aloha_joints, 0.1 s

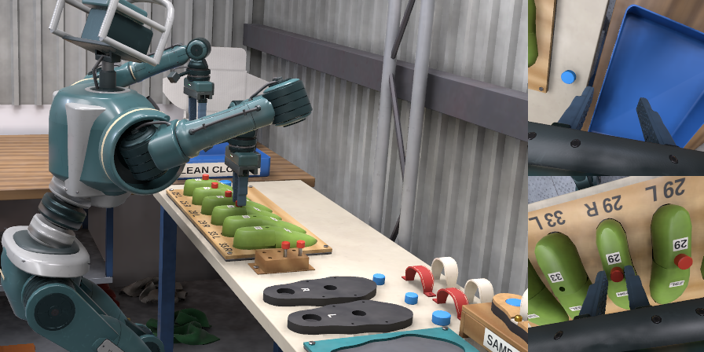R joints 118 31 -109 124 108 -74 92, 332 -82 73, 1 0 -100, 9 100 0, 25. L joints 103 73 -78 103 99 -112 32, 400 390 170, 1 0 -100, 0 100 0, 60. Torso joints 257. Base. Camera -489 -1890 633, 43 87 -24, 90 -43 5
[1.799, 1.278, -1.368, 1.799, 1.735, -1.957, 0.563, 0.55, 2.066, 0.537, -1.899, 2.169, 1.890, -1.290, 1.603, 0.22, 0.257, 0.000, 0.000, 0.000]

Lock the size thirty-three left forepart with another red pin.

[1.800, 1.276, -1.367, 1.800, 1.736, -1.958, 0.566, 0.55, 2.113, 0.624, -1.903, 2.200, 1.925, -1.322, 1.546, 0.22, 0.256, 0.000, 0.000, 0.000]
